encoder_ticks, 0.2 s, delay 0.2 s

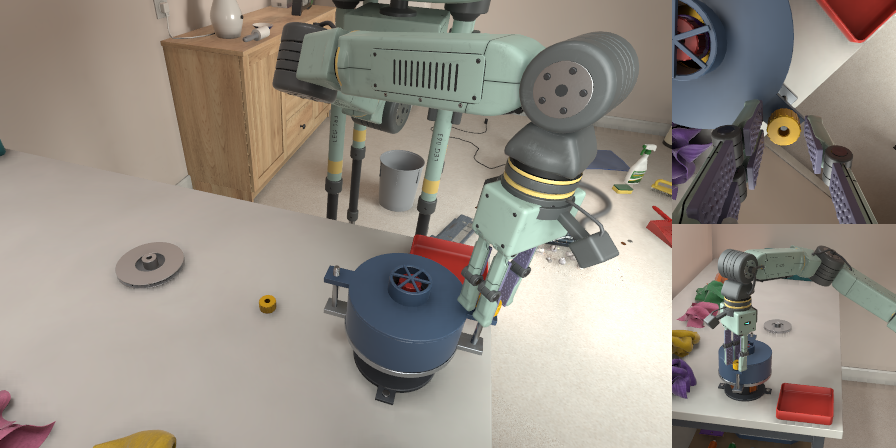R joints 14 116 -87 75 -66 99 18, 734 258 153, 0 0 -100, -72 70 0, 34. Torso joints 514. Base. Camera 1104 176 489, -77 -23 -59, -32 95 4
2209,3364,1057,2905,1299,3173,2253,34,514,0,0,2048

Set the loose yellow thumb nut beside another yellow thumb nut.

2209,3365,1055,2904,1302,3173,2896,34,513,0,0,2048
